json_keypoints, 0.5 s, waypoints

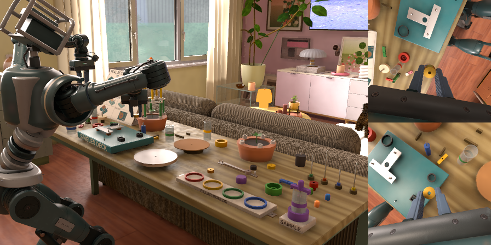R 415 -105 162, 30 32 -90, 73 -68 0, 25. L 341 210 262, 0 0 -100, -100 -9 0, 25. Base. Camera -552 -1413 562, 67 69 -26, 72 -69 0
{"right": {"points": [379.7, -143.2, 270.2, 398.8, -89.7, 162.1, 431.7, -120.0, 162.2]}, "left": {"points": [341.0, 210.4, 382.1, 319.1, 207.8, 262.1, 363.6, 212.1, 262.2]}, "base": [0.0, 0.0, 0.000]}

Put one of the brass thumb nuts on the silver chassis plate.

{"right": {"points": [379.5, -143.6, 270.4, 399.6, -91.0, 162.4, 430.4, -119.4, 162.4]}, "left": {"points": [340.8, 210.2, 382.5, 320.5, 207.9, 262.4, 361.9, 211.8, 262.5]}, "base": [-7.6, 41.8, 0.002]}
